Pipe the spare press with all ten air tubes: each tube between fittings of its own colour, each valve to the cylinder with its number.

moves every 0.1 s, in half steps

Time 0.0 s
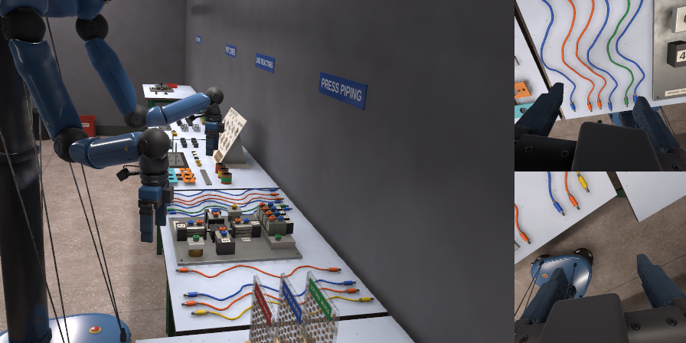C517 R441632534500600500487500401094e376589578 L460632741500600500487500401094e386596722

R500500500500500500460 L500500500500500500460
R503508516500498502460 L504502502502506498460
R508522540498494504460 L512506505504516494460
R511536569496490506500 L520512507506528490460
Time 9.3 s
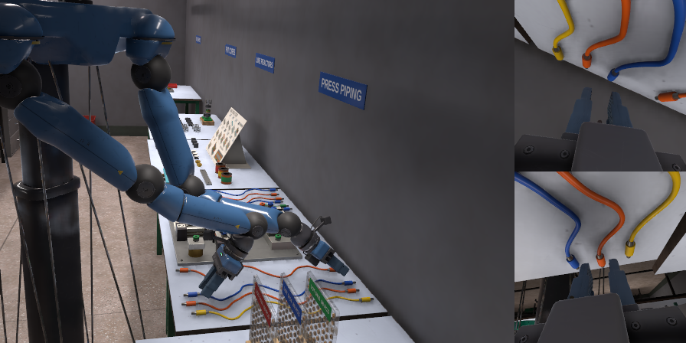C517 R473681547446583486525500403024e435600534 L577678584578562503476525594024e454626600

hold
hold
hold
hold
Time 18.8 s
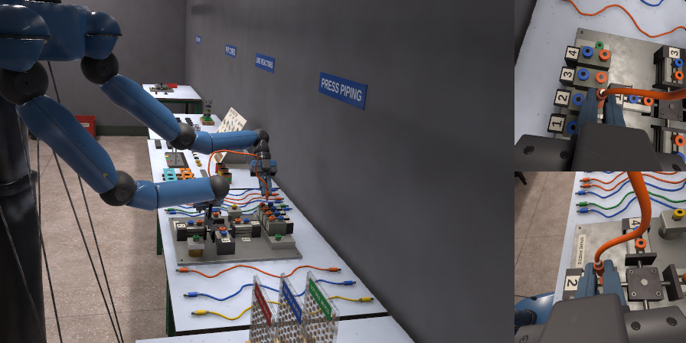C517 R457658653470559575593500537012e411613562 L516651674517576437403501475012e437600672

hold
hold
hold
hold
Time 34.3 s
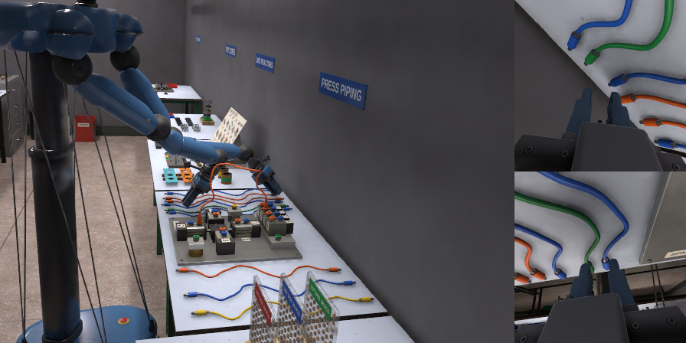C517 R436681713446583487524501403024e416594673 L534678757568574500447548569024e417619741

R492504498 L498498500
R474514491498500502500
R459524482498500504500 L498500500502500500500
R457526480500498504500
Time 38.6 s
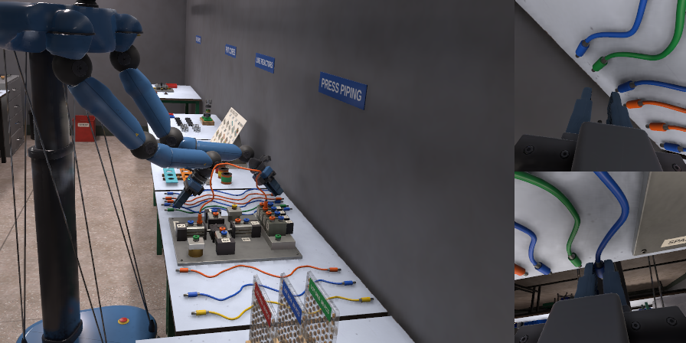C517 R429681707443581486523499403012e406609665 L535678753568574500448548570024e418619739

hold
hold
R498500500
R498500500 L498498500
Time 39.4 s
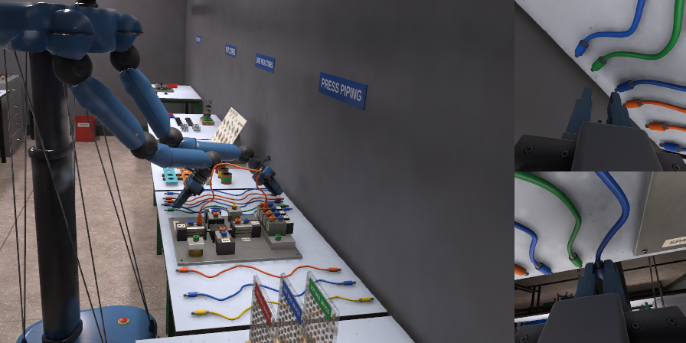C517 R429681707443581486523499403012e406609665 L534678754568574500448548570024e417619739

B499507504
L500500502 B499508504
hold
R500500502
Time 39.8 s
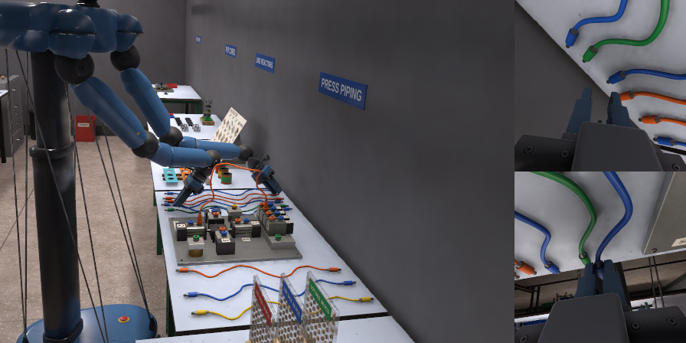C517 R428681711443581485524499403012e406609668 L534678759568574500447549570024e417619743

hold
hold
hold
hold
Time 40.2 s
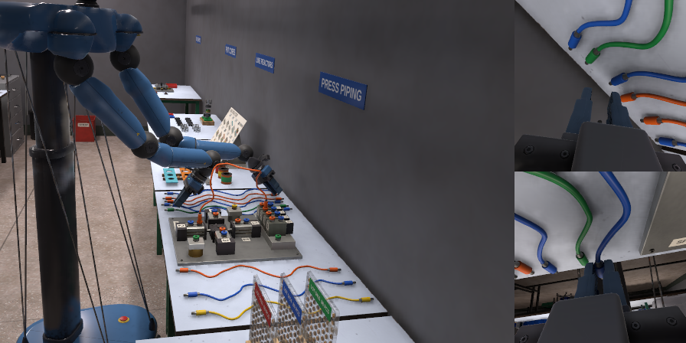C517 R428681710443581485524499403012e406609667 L534677757568574500447548570024e417619742

hold
hold
hold
hold
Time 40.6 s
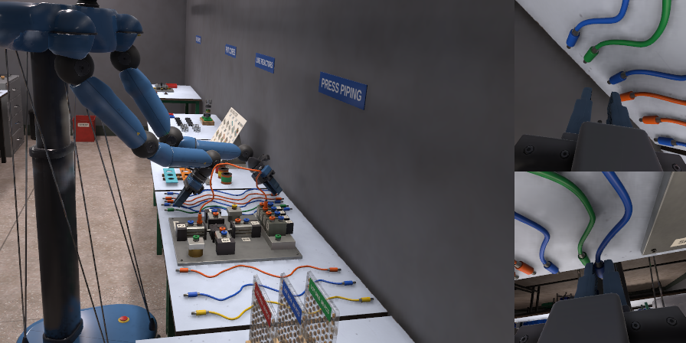C517 R428681711443581485524499403012e406609668 L534678758568574500447548570024e417619743

R494512494
R488526491502502500500
R486530493
R488526495
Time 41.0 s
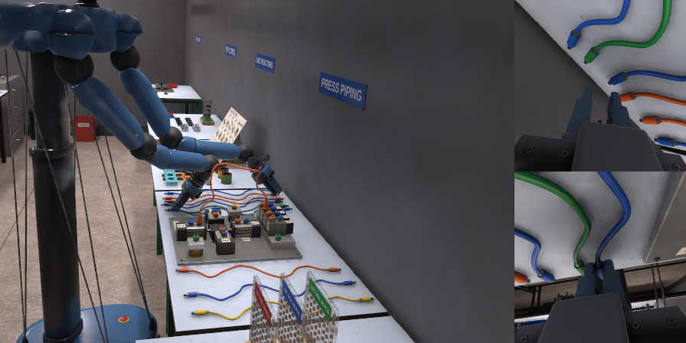C517 R426686709443581486523500403012e405610667 L534678758568574500447548570024e417619742

R492516498
hold
hold
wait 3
R500498498
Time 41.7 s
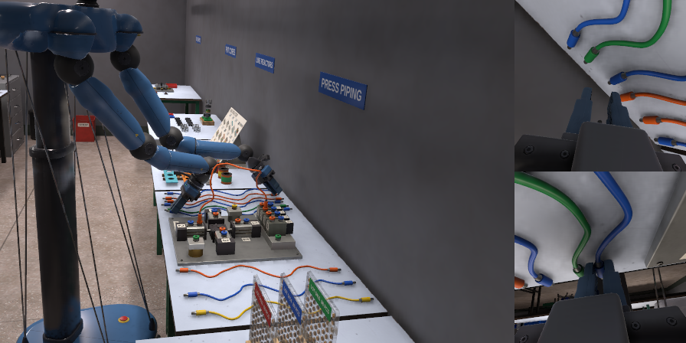C517 R426687709443581486523500403012e404610667 L534678758568574500447548570024e417619743

hold
hold
hold
R500500500500500500512
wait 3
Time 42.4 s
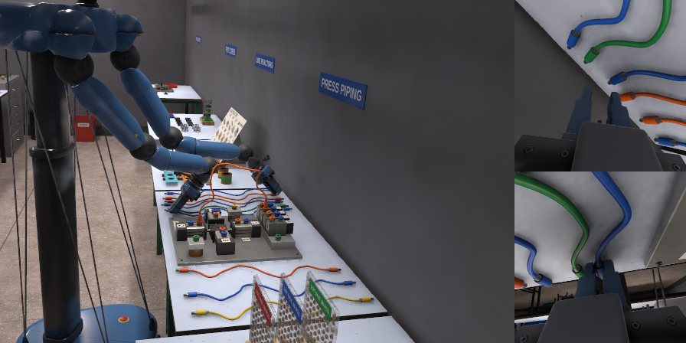C517 R426687709443581486523500403012e404610666 L534678758568574500447548570024e417619743

hold
hold
R510492502
R530476507
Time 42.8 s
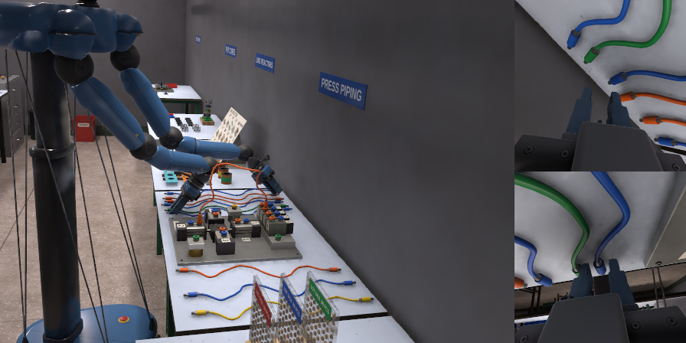C517 R426687709443581486523500403024e405609667 L534678758568574500447548570024e417619743

R543468514 L500500498
R549470520502500496500 L500502496
R537480516502500494500 L500502496
R518490507
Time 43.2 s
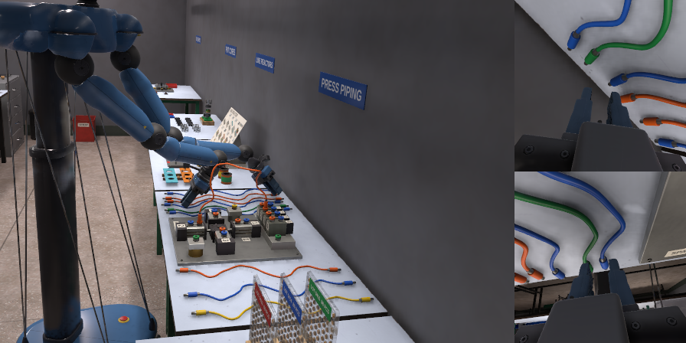C517 R436681712445583487523500403024e413601671 L534678757568574500447548570024e417619742

hold
hold
hold
hold
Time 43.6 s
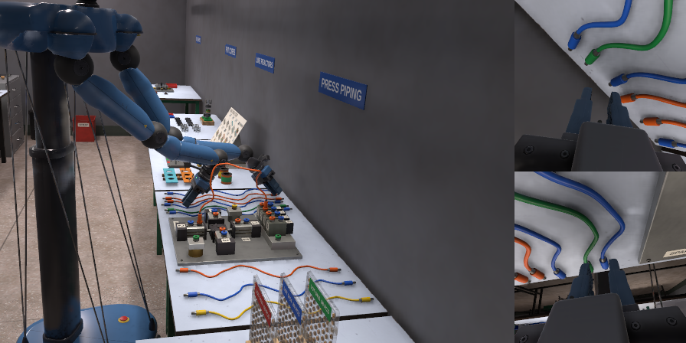C517 R436681712445583487523500403024e413601672 L534678757568574500447548570024e417619742

R482512495500498500500
R462524488
R455528484500496498500
R457526484
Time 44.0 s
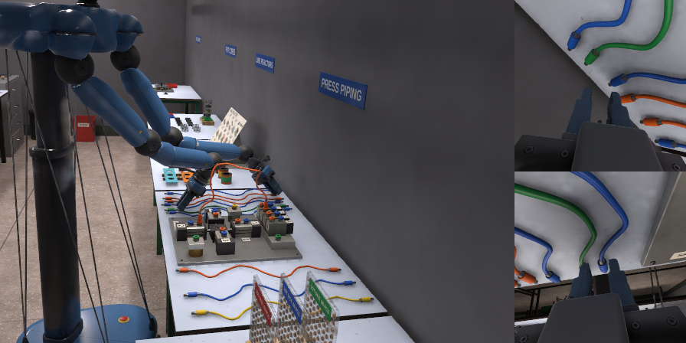C517 R430685710446583486525500403024e406608668 L534678757568574500447548570024e417619742

R468520489
R484514495
R494510500
R496508500
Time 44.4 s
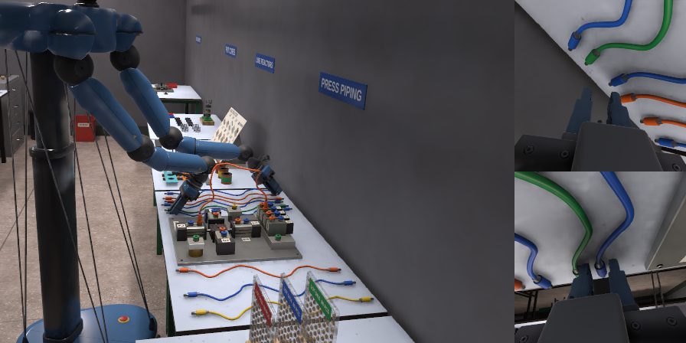C517 R425688709446583486526500403024e403612666 L534678757568574500447548570024e417619742

hold
hold
R496502498500500500476
hold
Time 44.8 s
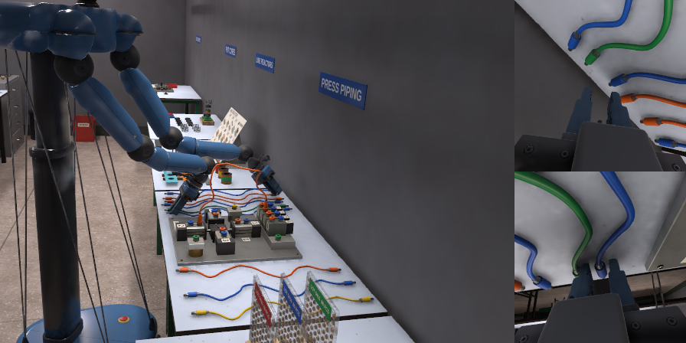C517 R425688709447583486526500403024e402612666 L534678757568574500447548570024e417619742

hold
R498502500
hold
hold
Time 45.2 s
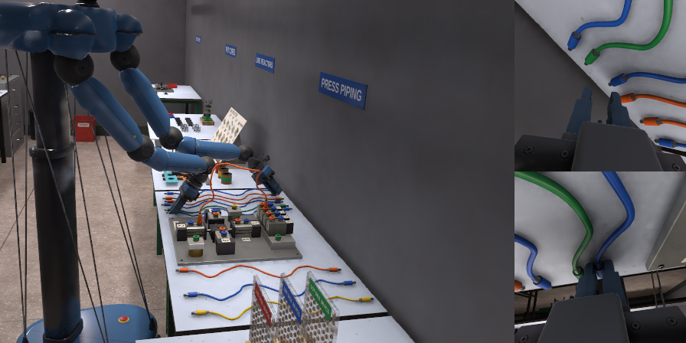C517 R425688709447583486526500403012e402612666 L534678757568574500447548570024e417619742

R510494500
R528480507 L500500498
R529474513512500505500 L507502482514506499500
R509482514531500513500 L518506459536518496500
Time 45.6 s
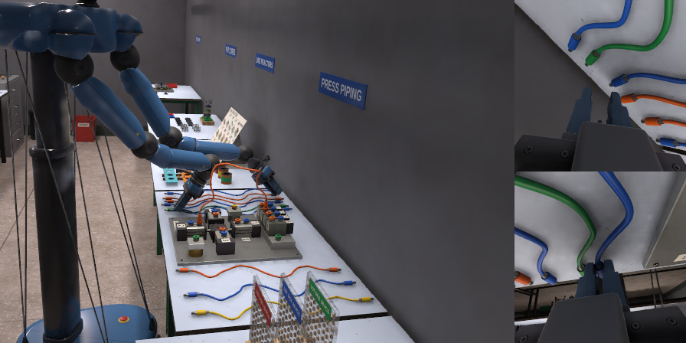C517 R429685711445583489526504403012e406609667 L534678755568573502449546573024e417619741

R492492506547500516500 L523508439552528494500
R486496493553500514500 L523506429560532497500
R485498485548500512500 L519502437554530496500
R487498487536500508500 L512500452542526498500
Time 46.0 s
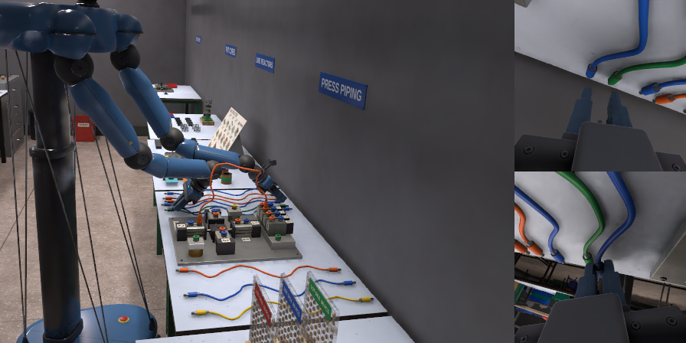C517 R427684710437576518524541412012e402617655 L539680741573567515469512594024e419618734

R492498494522500503500 L505502472528516499500
R496500500
hold
R500500500500500500500
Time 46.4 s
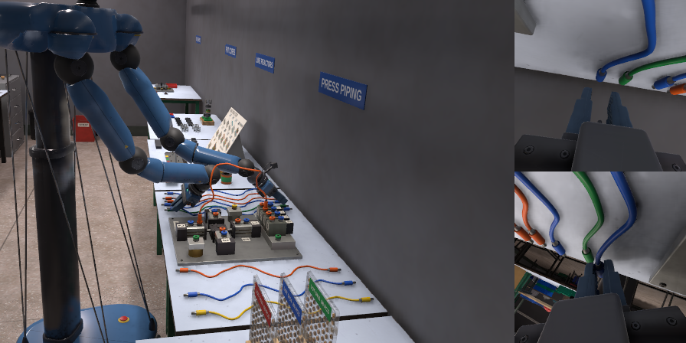C517 R426684709436573525523550416012e400619652 L540680738574564518476500597024e420618731

L500500500500500500500
L500498498
hold
L502506500
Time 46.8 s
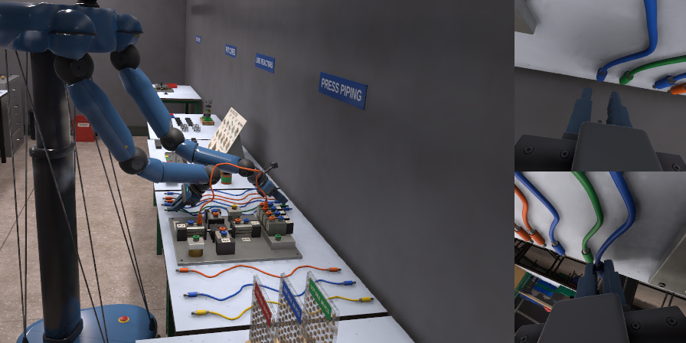C517 R426684709436573526523550416012e400619652 L540680738574564518476500597024e420618731

L508516502
L514522501
L516524501
L514522501
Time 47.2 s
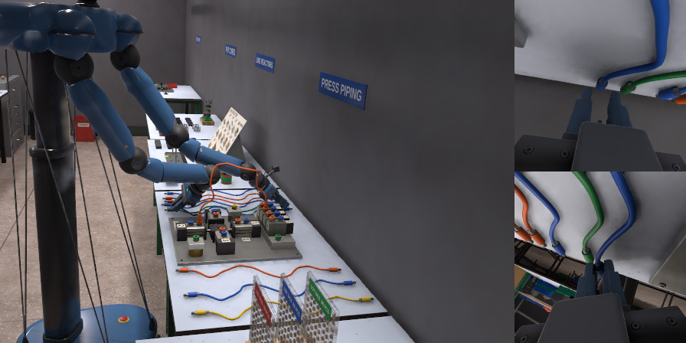C517 R426684709436573525523550416012e400619652 L542685738574564518476500597024e426614731

L510516500
L506510500
L502508502
L500504502
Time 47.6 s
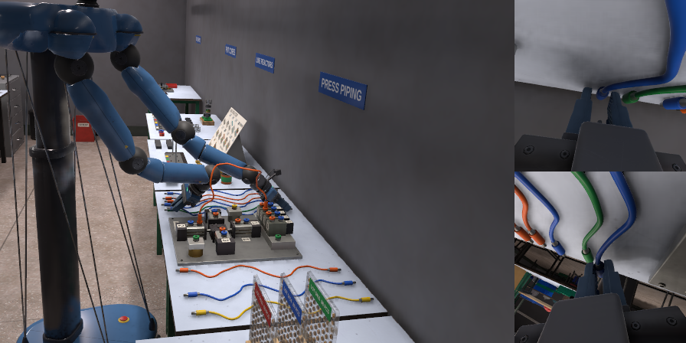C517 R426684709436573525523550416012e400619652 L544688738574564518476500597024e431610731

hold
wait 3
L500500500500500500476
hold
hold
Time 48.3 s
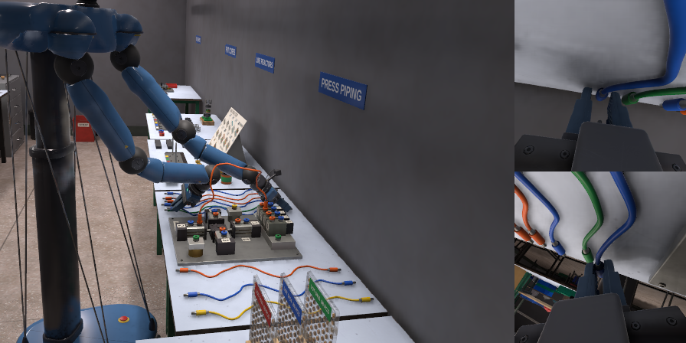C517 R426684709436573525523550416012e400619652 L544688738574564518476500597021e432610731

hold
hold
hold
R504492502504500498500 L498490500498498500500
